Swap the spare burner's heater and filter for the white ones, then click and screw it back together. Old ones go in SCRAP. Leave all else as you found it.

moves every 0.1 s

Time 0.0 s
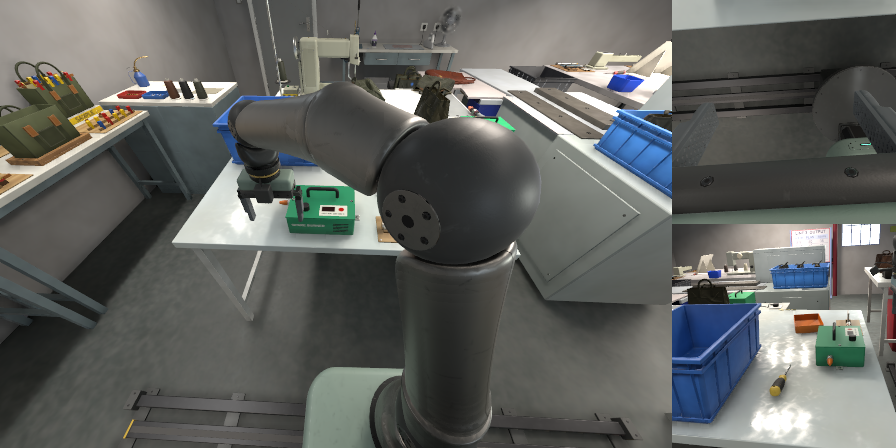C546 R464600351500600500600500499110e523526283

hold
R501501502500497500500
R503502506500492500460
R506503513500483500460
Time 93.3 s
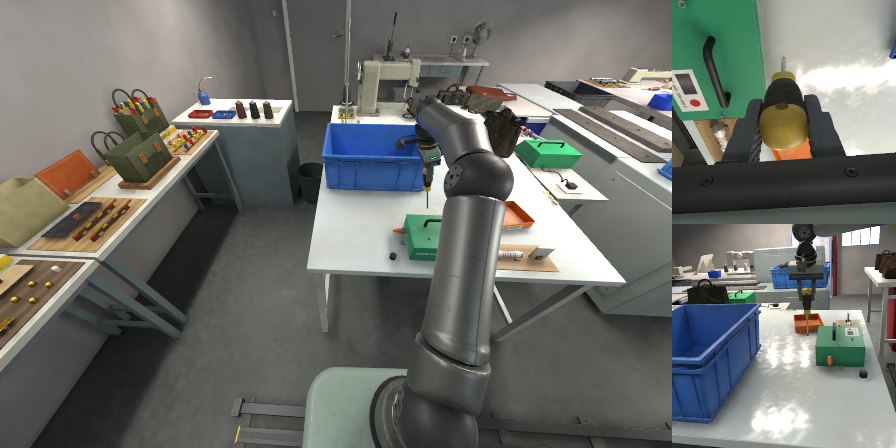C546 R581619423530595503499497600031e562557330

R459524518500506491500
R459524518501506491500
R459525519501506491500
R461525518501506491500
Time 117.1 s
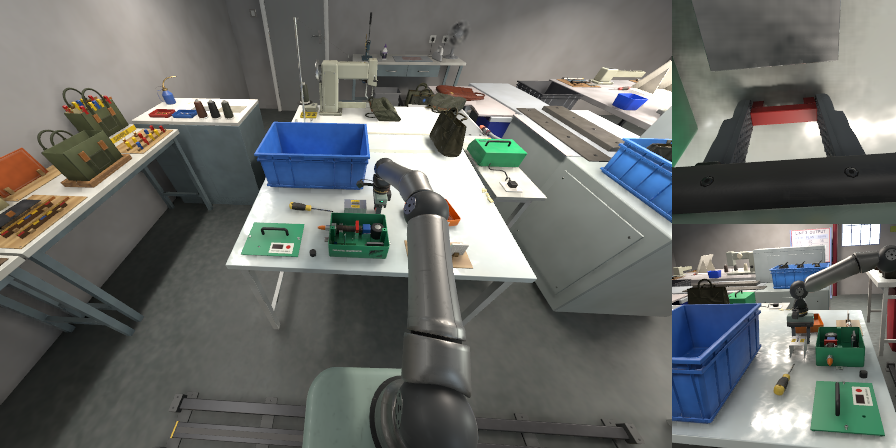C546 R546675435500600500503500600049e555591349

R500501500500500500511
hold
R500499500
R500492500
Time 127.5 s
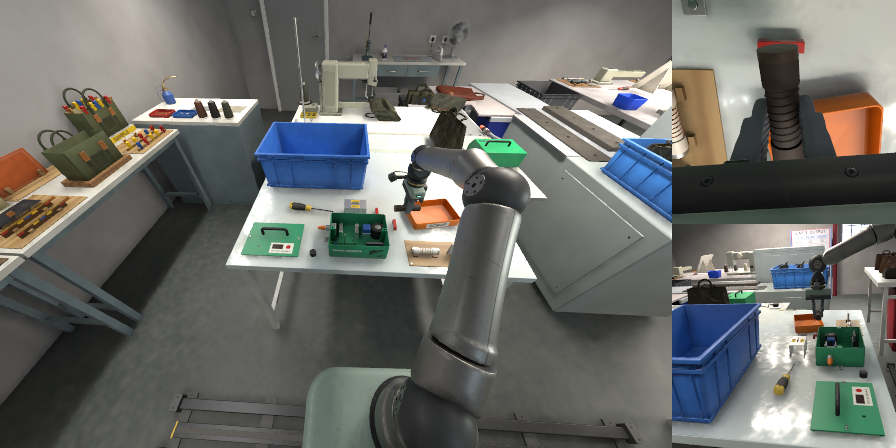C546 R574653418499600501492499600022e573565331

R551509511500497499500
R551509511500497500500
R551509511501497500500
R551510511
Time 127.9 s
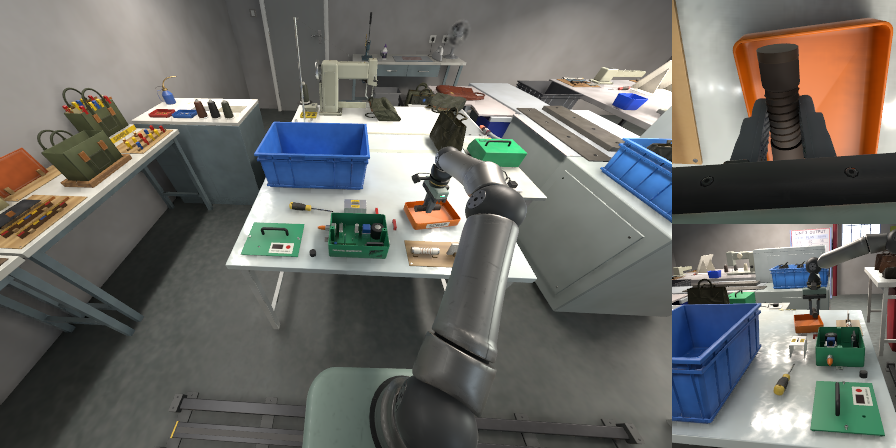C546 R594657423500600501488499599022e581577335

R548510510501498500500
R544510509501497500500
R531509507
R517507504500499499500
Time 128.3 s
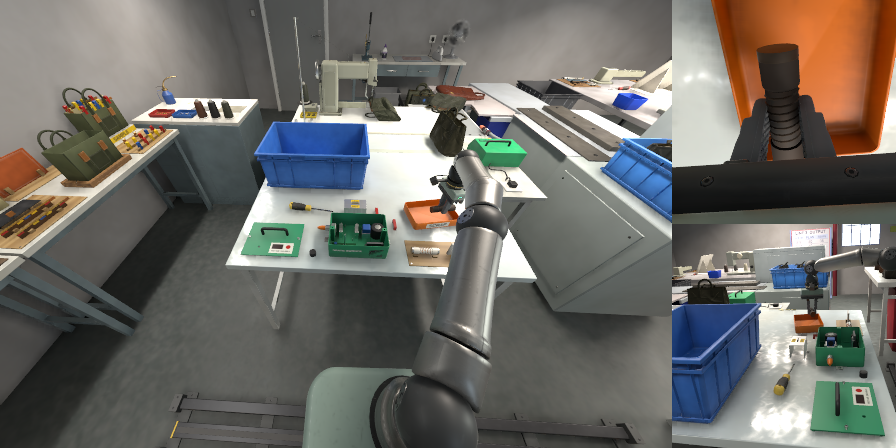C546 R613662427499600502485498599022e585594340

R507503502
hold
hold
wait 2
R501504500
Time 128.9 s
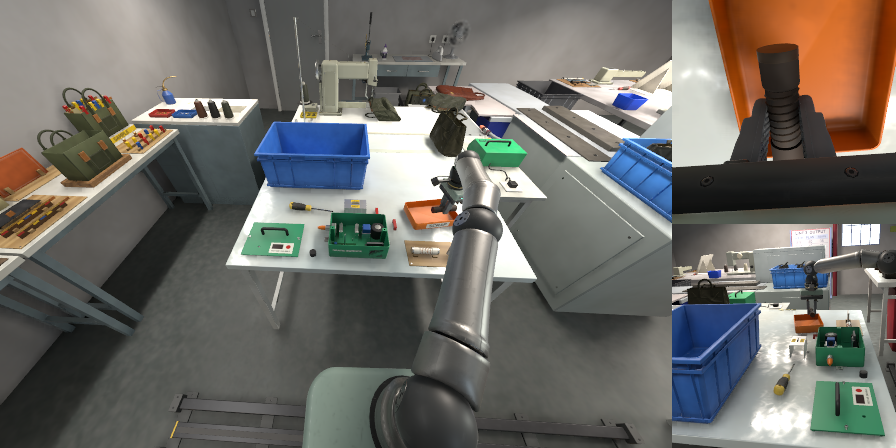C546 R614662427500600502484498599022e584597341

R501510500
R502519500501500500500
R502523500502500500500
R502521500
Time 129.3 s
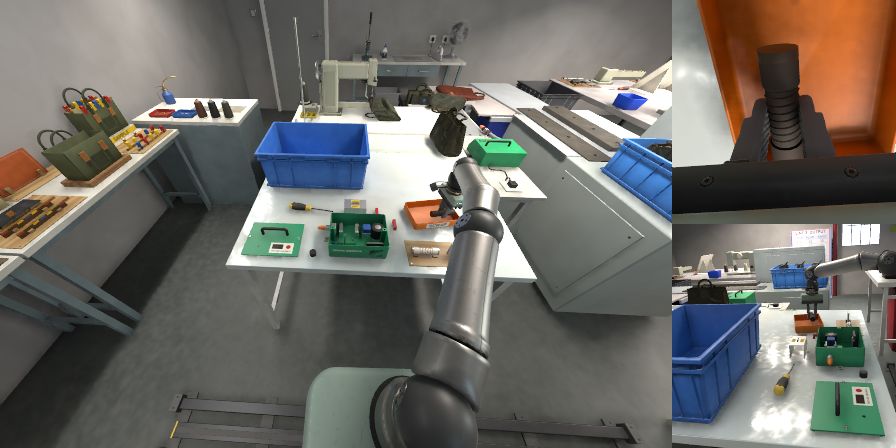C546 R615668427500600503484497599022e586599340

R501516500
R500511501
R500505501
hold
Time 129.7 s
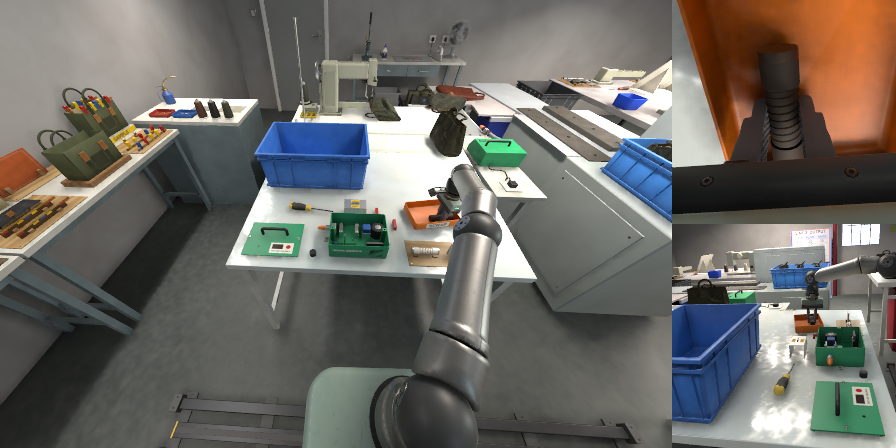C546 R615675427500600504484496599022e586602341

hold
R499501500500500500512
hold
hold
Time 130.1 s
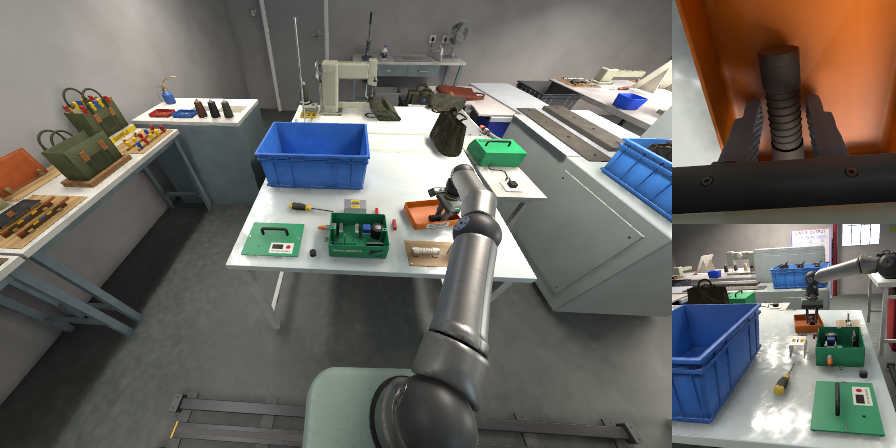C546 R615675427500600504484496599034e586602341

hold
R501496500
R501489500
R499479498
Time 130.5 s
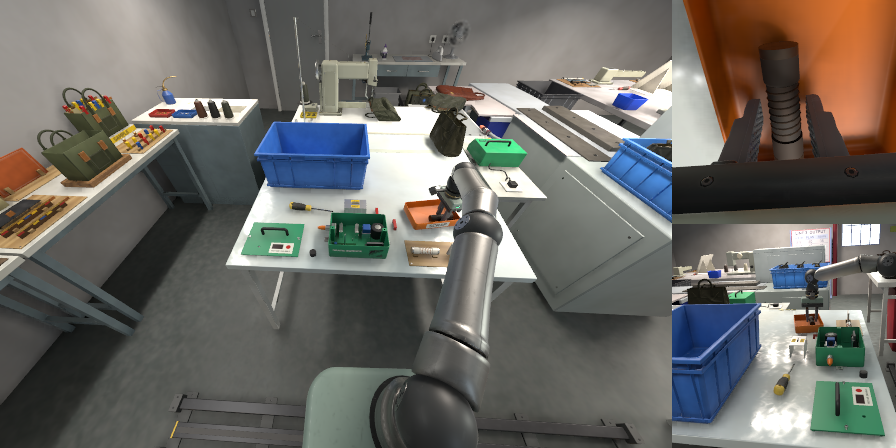C546 R615672427500600504484496599034e586601341

R496470494500501500500
R491468486500502500506
R484476476499503500500e510448475
R479484467499504500500e508446471
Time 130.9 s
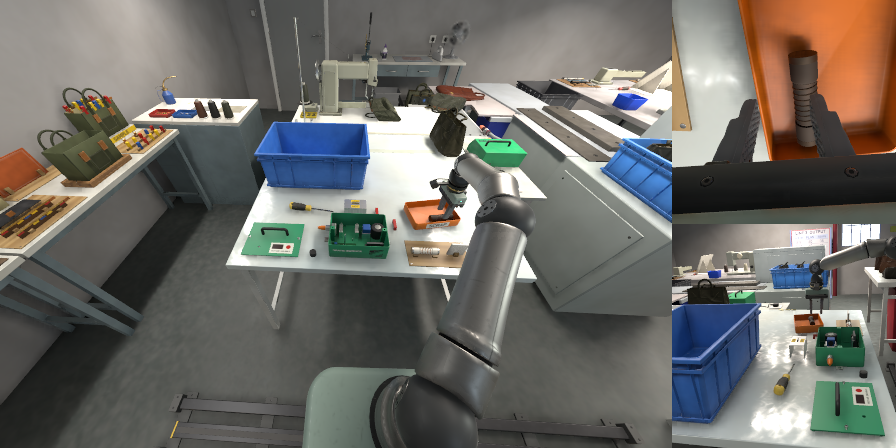C546 R610660419500600503488497599040e588583334

R475489462499504501500
R472492459499505501500
R472495458498505500500
R472498458498505500500
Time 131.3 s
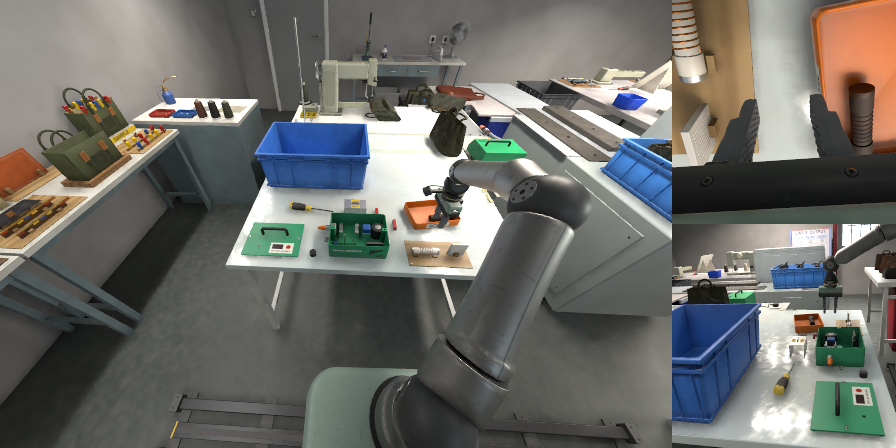C546 R598657401501600502495498600040e587561321

R472500458498505501500
R473502459498505501500
R476505464499504500500
R482507472499503500500
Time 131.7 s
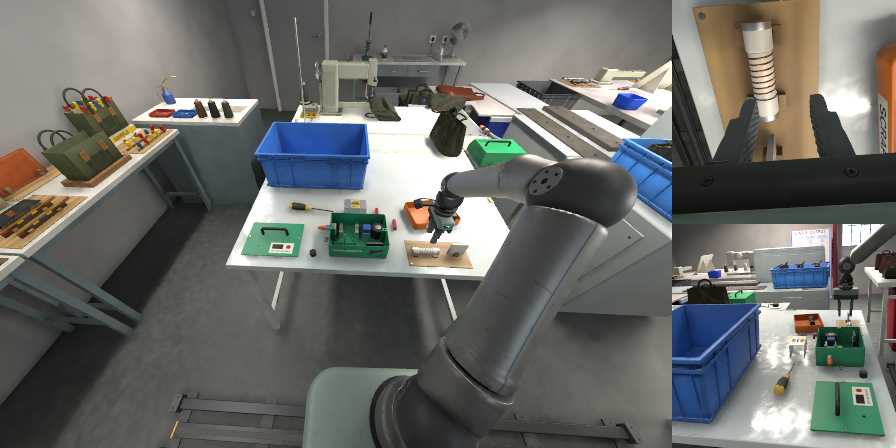C546 R588658385501600501502499600040e582548311

R489508483
R495508493499501501500
R498504498
hold
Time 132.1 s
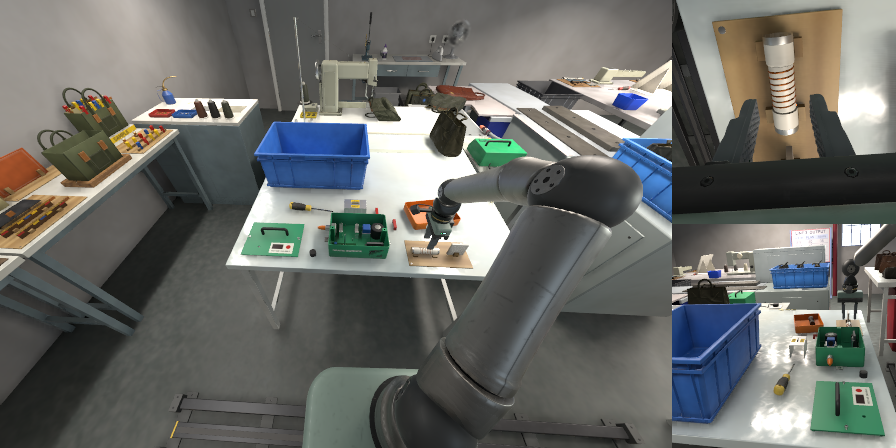C546 R585661381500600500504500600040e581547310

hold
hold
R500505500
R500512500
R500521500
